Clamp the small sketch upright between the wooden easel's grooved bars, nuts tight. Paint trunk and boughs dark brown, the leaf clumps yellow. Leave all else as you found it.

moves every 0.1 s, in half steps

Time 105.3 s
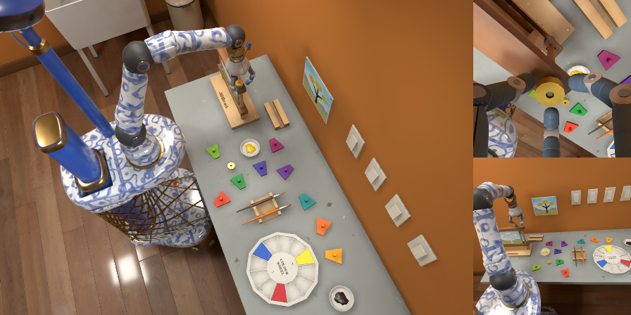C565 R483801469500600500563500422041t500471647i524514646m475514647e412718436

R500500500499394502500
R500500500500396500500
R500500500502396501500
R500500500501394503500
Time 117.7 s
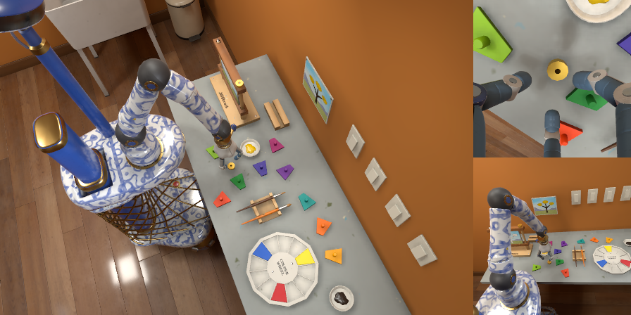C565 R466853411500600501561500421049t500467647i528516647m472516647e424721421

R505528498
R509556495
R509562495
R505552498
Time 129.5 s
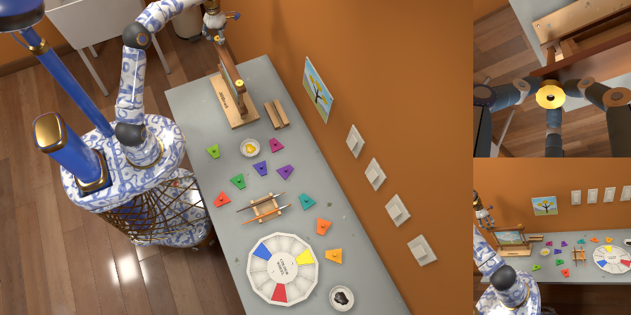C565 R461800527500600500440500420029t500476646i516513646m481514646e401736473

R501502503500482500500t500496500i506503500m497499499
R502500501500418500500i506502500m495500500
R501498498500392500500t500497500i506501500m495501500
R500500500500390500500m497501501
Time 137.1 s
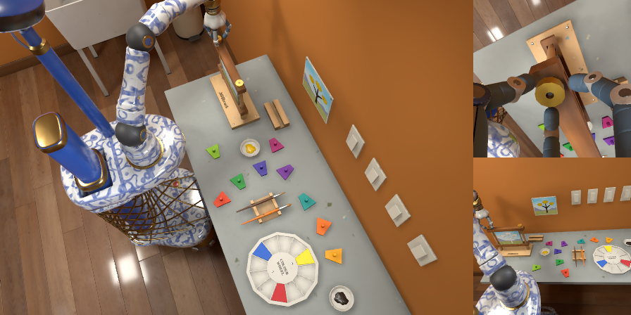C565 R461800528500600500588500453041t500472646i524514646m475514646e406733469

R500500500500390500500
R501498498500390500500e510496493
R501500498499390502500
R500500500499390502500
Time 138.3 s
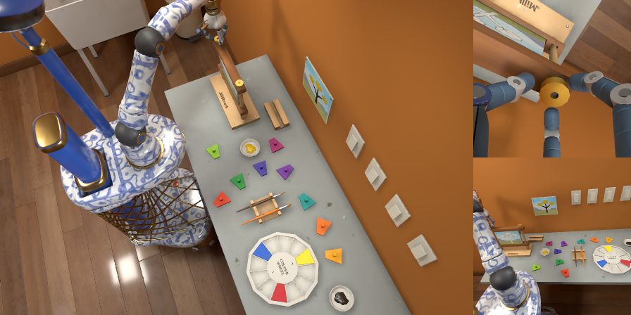C565 R461800527500600500457500590041t500471647i525514646m475514646e415732462

R499500502500392500500e509500495
R500500500502390501500
R499498497500390500500
R501500498500390500500
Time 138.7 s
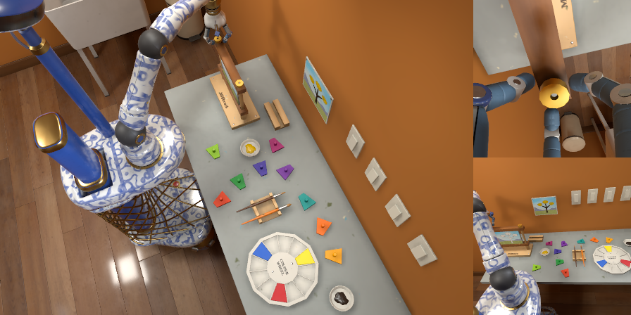C565 R461800528500600500408500539041t500471647i525514646m475514646e417732460

R500500500500390500500
R500500500499390502500t500505499i497498500m503499500
R500500500501392503500i496498500m504498500
R500500500502404501500t500505500i496498500
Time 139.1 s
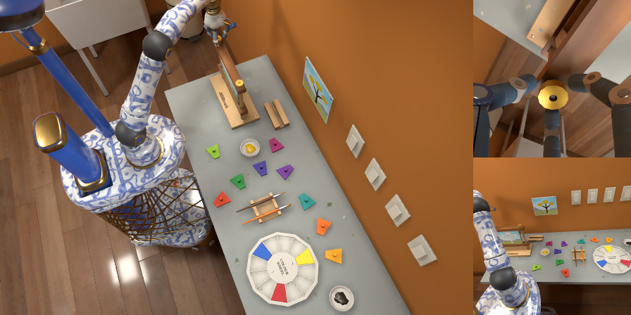C565 R461800528500600500414499449036t500474646i523513646m477513646e421733458

R500500500500444500500t500504500i496498500m504498500
Rt500504500i496498500m504498500
Rt500502499i496498499m505498499
Rt500508496i489493494m513493494
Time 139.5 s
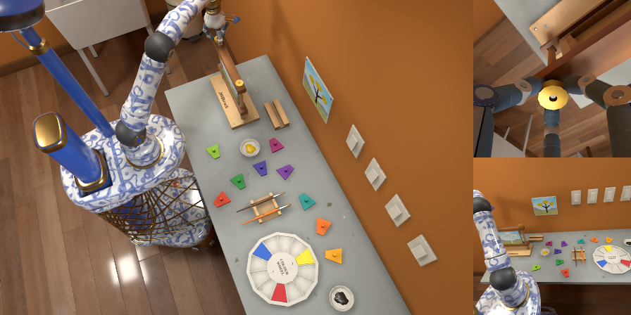C565 R461800528500600499429499430029t500479646i519511646m479512647e422733457

R501498498500514500500t500508496i489493494
R501498498500556500500t500504498i493496497m509496496
R501498498501592498500t500506497i490495495m512493494
R501498498501606498500t500509496i486493493m515491492
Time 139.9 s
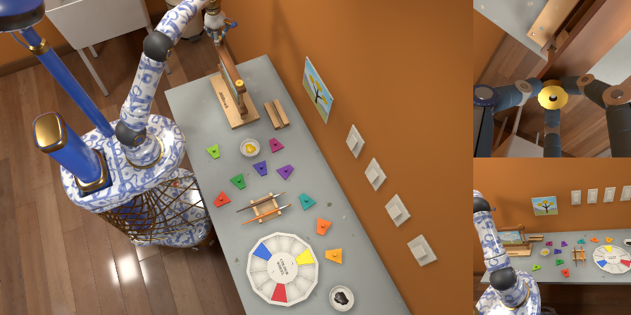C565 R461801528499600500412499452026t500480645i518510646m480512646e421732458

R500498500500610500500t500512495i483492491m518489490e478496514
R500496500498610499500t500514494i480490489m520488489
R500496500498608499500i479490488m520487488
R502496501501610498500m519488489
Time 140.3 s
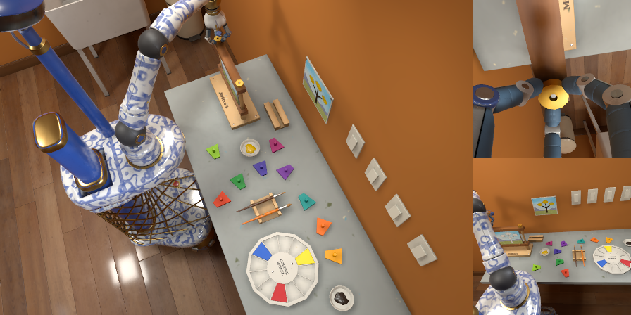C565 R461801528500600499409500541025t500481645i518509645m482511645e417732460

R502496501501610498500t500512494i480491489m517488490
R502496501500610500500i481492490m516489491
R502496501500610500500t500511494
R502496501501608498500
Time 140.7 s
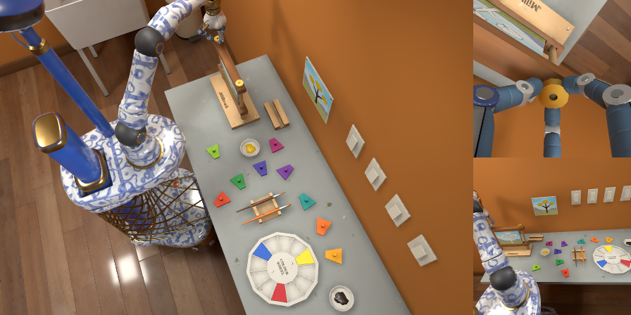C565 R461801527499600500459500591025t500481645i519509645m482511645e414732462

R502496501499608497500
R504496502498610499500t500513494i479493489
R504496500500610500500
R504496500501610498500
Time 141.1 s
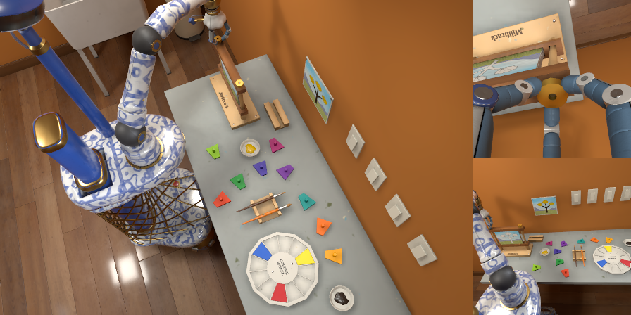C565 R461801528499600499539501592025t500480645i519509645m482510645e411732465

R504496500501610498500
R504496500501608498500
R504496500499608497500e482504516
R504496500499610497500
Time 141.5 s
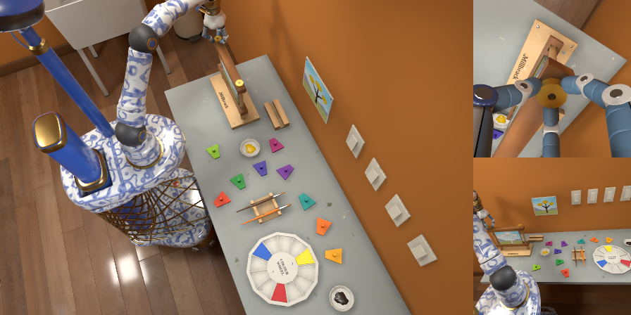C565 R461801528499600500597501524025t500479645i518508645m482509645e408732467

R503496499501610498500
R503494497501608498500i481494490
R503494497499608497500
R503494497499610497500
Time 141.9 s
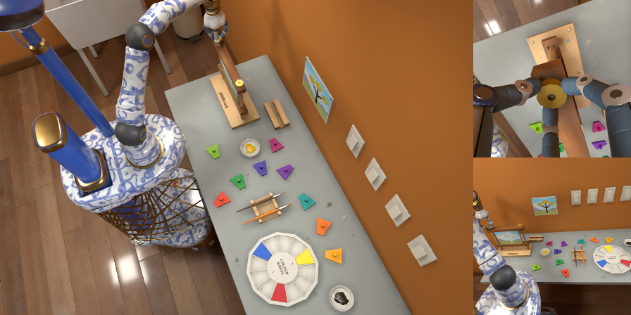C565 R461801528500600500583500445025t500479645i517509645m481509646e405733470

R503494497501610498500i482494491m517492491
R503494497500610500500
R503494499500610500500t500509496i489496494m512495494e486512518
R503494499499608497500t500502499i497499499m503499499
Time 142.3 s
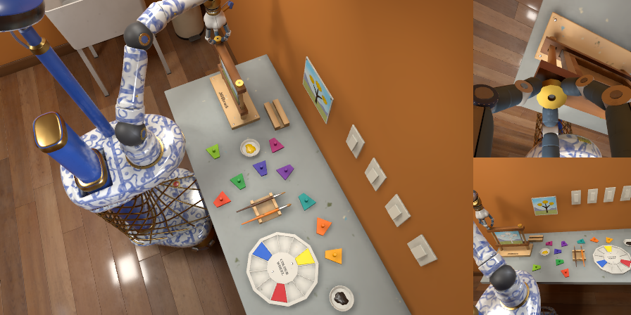C565 R461801528499600500515500401025t500480645i517510645m480509646e402735473

R501494498499608497500t500499500i501500500m500499500
R501494498501610498500t500498500i501500500m499500500
R501498498500582500500t500498500i502500500
R500502500500498500500t500497500i502501500m499500499
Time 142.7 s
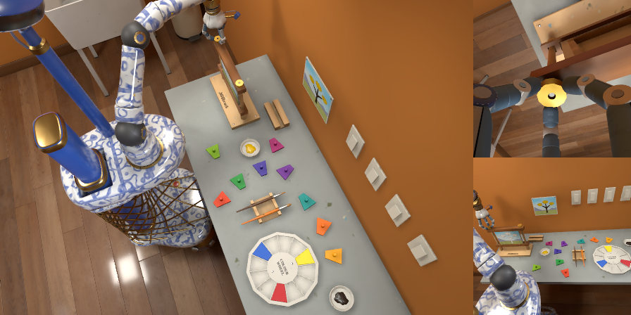C565 R461800528500600500444500417029t500478645i519510645m478511647e399737475

R500502500500424500500t500497500i503502500m497501499
R501500498500394500500
R501498498499390502500t500498500i503502500
R500498500499390502500t500498501i503502501m499502501
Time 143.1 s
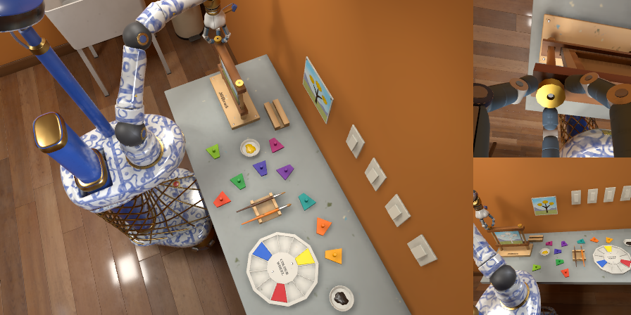C565 R461800528500600500499500400035t500475645i521512645m476511646e402735473

R500500500500390500500t500497501m500502501
R500500500500390500500i502502501m500502501e509496491
R501500498500390500500
R500500500499390502500m500501500
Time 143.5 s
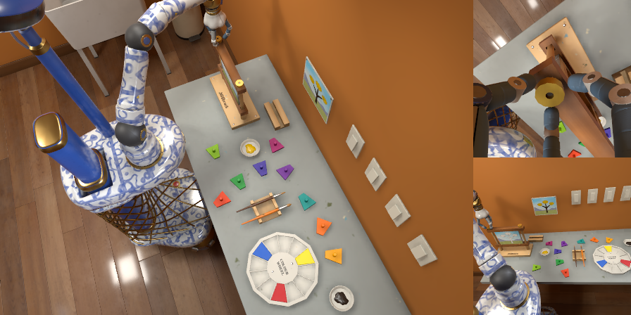C565 R461800528500600500580500440040t500472646i524514646m475514647e404734470

R500500500499390502500t500499500
R500500500501392503500
R498498499502390501500i501500500
R501498498500390500500
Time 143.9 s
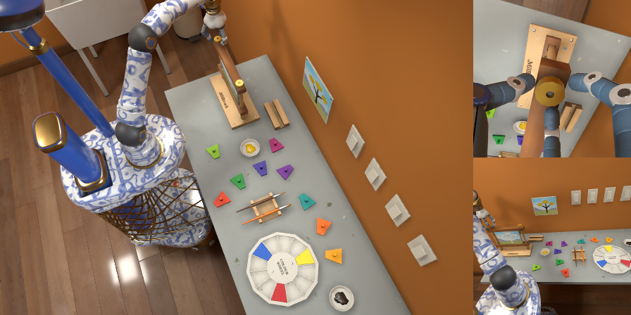C565 R461800528500600500598500519041t500471646i524514647m475514647e408732467

R501500498500390500500
R500500500499390502500
R500500500499390502500
R500500500499392502500
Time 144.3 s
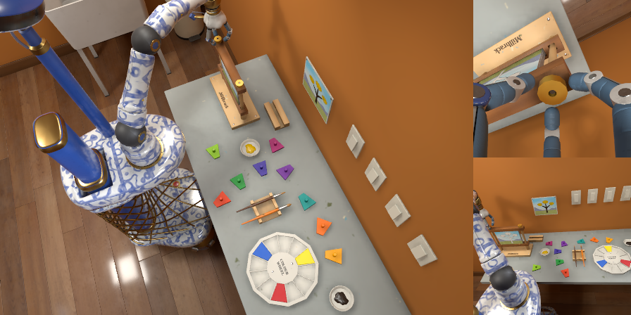C565 R461800528500600500561500579041t500471646i525514647m475514647e411732464

R500500500502390501500e508498493
R500498500502390501500
R498498499500390500500
R501500498500390500500
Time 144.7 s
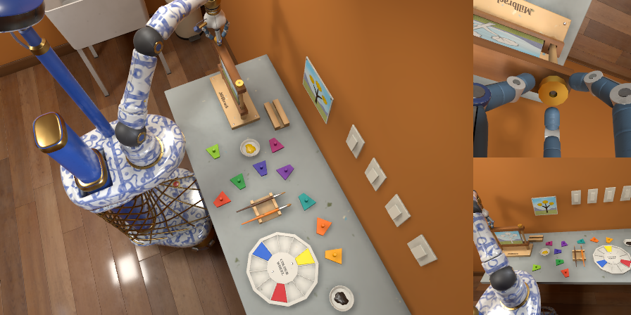C565 R461800528500600500472500596041t500471646i525514647m475514647e413731462

R500500500499390502500
R500500500499392502500
R500500500500390500500
R500500500502390501500
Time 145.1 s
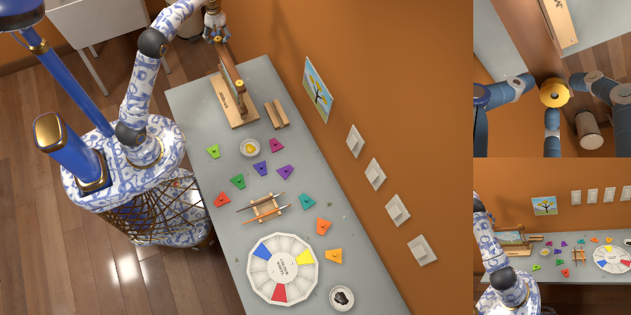C565 R461800528500600500410500544041t500471646i525514647m475514647e417732460

R500500500502390501500
R500500500500390500500
R500500500500390500500t500503500i497498500m503498500
R501500498500390500500t500504500i496498500m504497500
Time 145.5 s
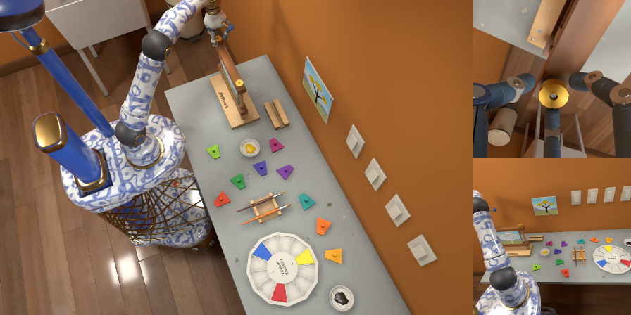C565 R461800528500600500407500463040t500472646i525514647m476514647e421732458

R501500498500404500500t500504500i496498500m504497500
R498498499500446500500t500504500i495498500m505498500
Rt500504500i496498500m501501500
Rt500502499i496498498m505498498
